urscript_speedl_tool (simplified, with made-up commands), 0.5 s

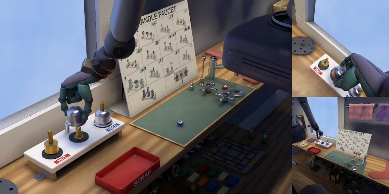R -179 583 1007, -6 99 -12, -90 0 43, 26, tips 15 18 124, 15 73 125, 7 45 62, -11 43 56, -22 42 51. Base. Camera 734, 1 47 88, 100 -1 0

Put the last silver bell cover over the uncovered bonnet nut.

speedl(in_tool([0.092, 0.061, 0.030, 0.02, -0.01, -0.09]), a=5)
rq_move(226)
set_thumb([0.000, 0.000, 0.000])
set_index([0.000, 0.000, 0.000])
set_middle([0.000, 0.000, 0.000])
set_ring([0.000, 0.000, 0.000])
set_little([0.000, 0.000, 0.000])
set_base([0.000, 0.000, 0.000])
